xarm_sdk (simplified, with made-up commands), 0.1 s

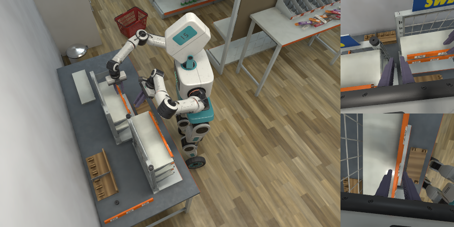R 541 -62 341, 0 0 -100, -96 -28 0, 30. L 430 125 420, 60 17 -78, 27 -96 0, 18. Base. Camera 349 1055 1709, -8 -54 -84, -99 16 -1
right.set_servo_cartesian([540.8, -62.0, 341.4, 179.9, -0.3, -74.0])
right.set_gripper_position(201)
left.set_servo_cartesian([429.9, 124.9, 419.5, -179.7, -38.3, 15.6])
left.set_gripper_position(120)
base.move(0.0, 0.0, 0.0)

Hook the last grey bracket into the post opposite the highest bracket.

right.set_servo_cartesian([540.8, -62.0, 356.9, 179.8, -0.3, -74.0])
left.set_servo_cartesian([429.8, 124.7, 419.4, -179.7, -38.3, 15.6])
